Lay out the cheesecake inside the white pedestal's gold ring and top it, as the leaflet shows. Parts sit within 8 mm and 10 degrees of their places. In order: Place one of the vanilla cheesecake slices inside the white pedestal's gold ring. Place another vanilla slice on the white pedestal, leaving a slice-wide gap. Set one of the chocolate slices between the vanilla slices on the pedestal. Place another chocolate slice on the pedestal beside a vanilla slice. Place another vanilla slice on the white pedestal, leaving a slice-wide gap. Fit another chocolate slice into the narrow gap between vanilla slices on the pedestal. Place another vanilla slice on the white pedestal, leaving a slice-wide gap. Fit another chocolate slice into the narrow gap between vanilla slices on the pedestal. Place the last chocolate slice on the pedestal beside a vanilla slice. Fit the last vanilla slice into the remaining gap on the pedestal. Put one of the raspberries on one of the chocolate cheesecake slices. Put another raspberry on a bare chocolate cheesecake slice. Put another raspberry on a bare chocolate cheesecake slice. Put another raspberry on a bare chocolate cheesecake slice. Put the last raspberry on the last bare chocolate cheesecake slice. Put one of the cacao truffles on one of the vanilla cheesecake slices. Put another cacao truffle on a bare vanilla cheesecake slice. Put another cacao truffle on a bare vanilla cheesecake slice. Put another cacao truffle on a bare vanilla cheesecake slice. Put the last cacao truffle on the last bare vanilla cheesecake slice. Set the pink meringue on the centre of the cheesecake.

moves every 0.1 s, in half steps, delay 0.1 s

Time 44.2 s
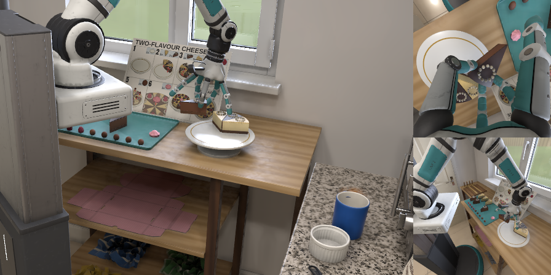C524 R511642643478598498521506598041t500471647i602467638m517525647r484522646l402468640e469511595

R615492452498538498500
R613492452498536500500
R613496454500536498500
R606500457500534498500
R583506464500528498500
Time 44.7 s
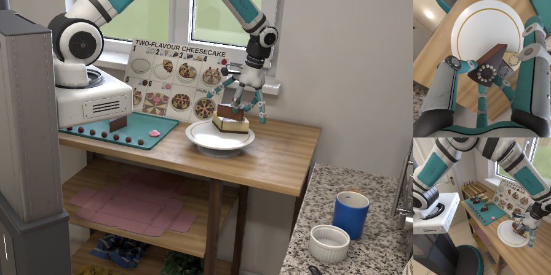C524 R541642632479598505552507585041t500471646i602467638m517525647r484522646l402468640e483519588

R551510478500518498500
R522510489
Rt500503499i499500500m497494498r502498499
R498498498500500500500
R498496500i498500501
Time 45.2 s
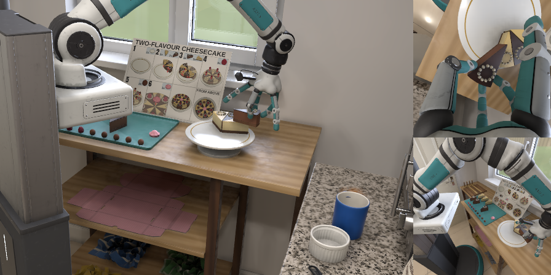C524 R548644629480598507559506580041t500471647i601467639m517524647r484522646l402468640e487523587

Ri497501502
hold
hold
R498522498500502500500
R500546498
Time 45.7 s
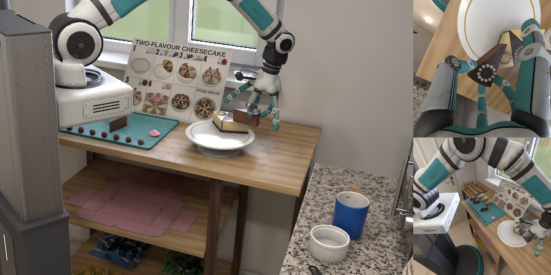C524 R548645629480598507560507580041t500471647i598468641m518524647r485522646l402468640e487524587

R500554498500502500500
R500546500502502498500
R498534498
R498522498500502500500
R498510498500502500500
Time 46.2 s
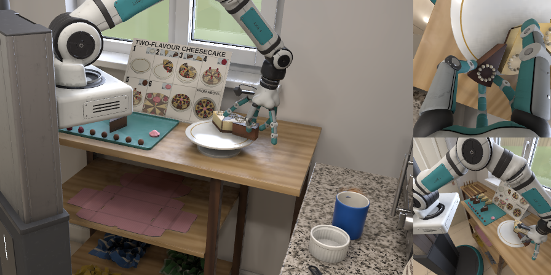C524 R549657629480598507561506579041t500471647i598468641m518524647r485522646l402468640e491530589

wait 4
R498500498t500502499m499498499r501499499
R498502498t500501500m500499500r500500501
Rt500499500m500501500r500501500
Rm500501500r499501500
Rt500499500m501501500r499501500
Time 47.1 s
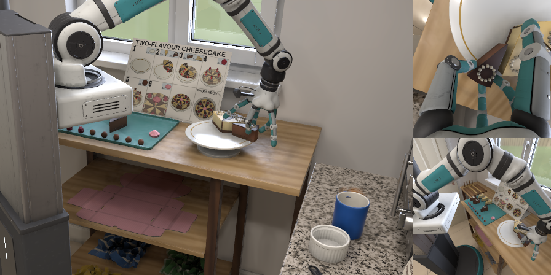C524 R549658629481598507561506579043t500470647i598468641m518525647r484522646l402468640e491530589

Rt500498500m501501500r499502500
Rt500496500m502503500r498503500
R500496498t500497500i501500499r498503500l499500499
R500494498i508498495m501501499r498503500l492498495
R500492498i511496492r498502500l491497494
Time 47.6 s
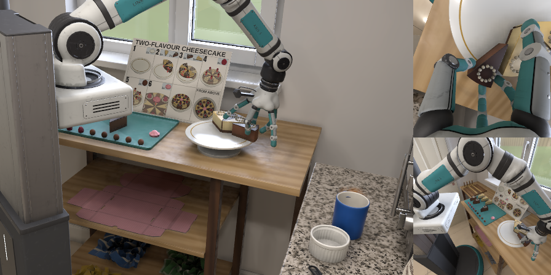C524 R549658629481598507561506579050t500466647i598468640m520528647r482525646l402468640e491531589

R500480498i511496491l491497494
R507468495i505498495l492497494
R530474488500496500500i506498494l494498495
R547490482500494500500i507498493
R536498484
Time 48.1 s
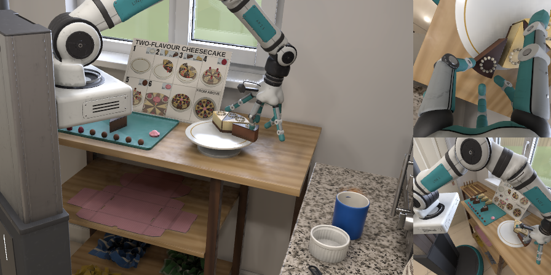C524 R553653628481598507560506580051t500466647i607465634m520527646r481527646l389464631e491529588

Rl498500498
Ri504499496
hold
Rl497499497
hold
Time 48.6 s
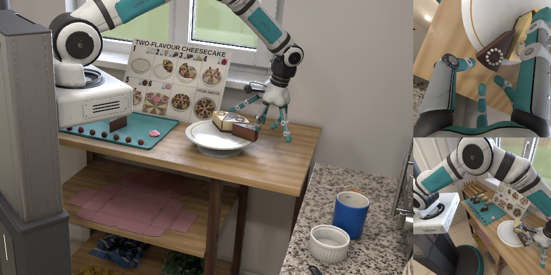C524 R556653626481598507559506580051t500466647i609465633m520527646r481527646l389464631e493532587

hold
R498500500l498499498
hold
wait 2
R501518496t500505499m498498500r502498500
R501536496500498500500t500506499m497497500r502497500
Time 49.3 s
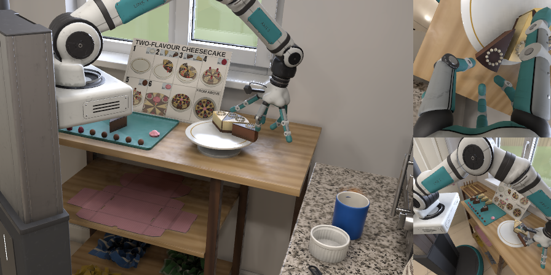C524 R556653627481598507559506580051t500466647i609465633m520527646r481527646l387463629e493532587

R490528499m497497500r502497500
R479508505t500503500m497496500r502497500
R469496508t500501500i503499497m499499500r501499500l501500501
R465498510t500504499i501500499m499497499r502497499l503501503
R469498508i499500501m499497499l506502505
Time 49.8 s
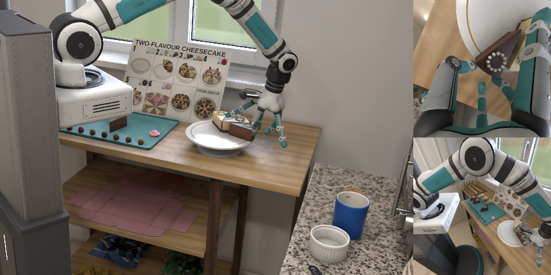C524 R551658628481598507558506581040t500473646i609465633m516523646r483523646l388463630e492532589

R477498507t500504499i498501502l506502506
R486498502i498501502m499498499l505502504
Rr501499500l506502505
R498498500
hold
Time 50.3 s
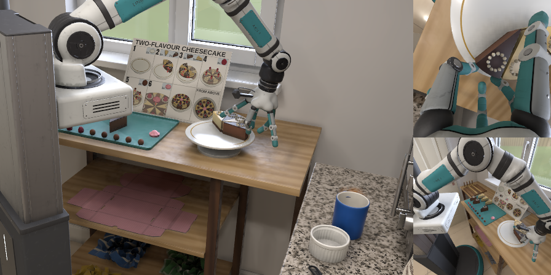C524 R548658629481598507558506581034t500476645i606466636m515521645r485521645l395466636e491530589

Rl500500499
Ri500500499l498499498
R501496496i501499499
R507480495t500497501i503499497m501502501r498502501l496499497
R509462495498502500500t500492501i506498495m504506501r496506501l494498495
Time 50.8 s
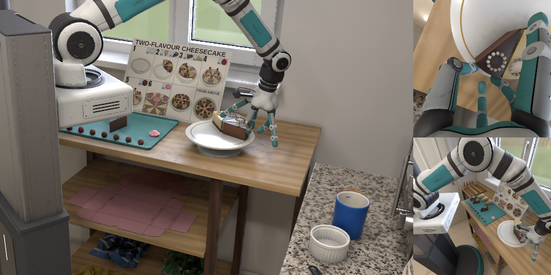C524 R548658629480598507558506581034t500476645i606466635m515521645r485520645l396466636e491531590

R487442508498506498500t500488501i506498494m506508501r494508501l492498493
R454436526498510498500m505507501
R422450546497516496500i503499497r497504500
R400474558493520493500
R391492563493522493500
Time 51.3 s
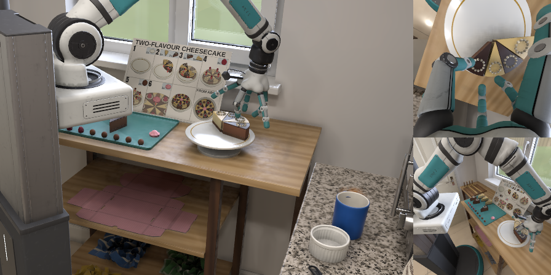C524 R537645636484599506566506575055t500464646i612464629m521529646r479528646l388464629e482520590

R391498563493522495500
R391500563493522495500
R391502563493522495500
R391502563495522495500
R393502563495522495500
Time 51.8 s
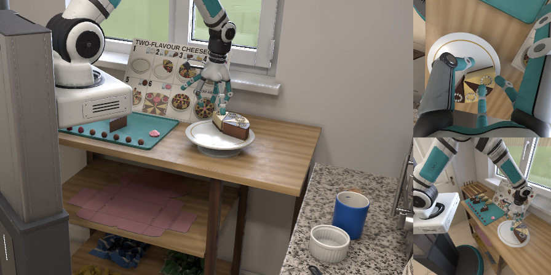C524 R506646655491600501582507557055t500464646i613463629m521529647r479529646l387464629e463511601

R393502561493522495500
R393502561492522497500
R393502563492524497500
R393502563492524497500
R393502563492522497500
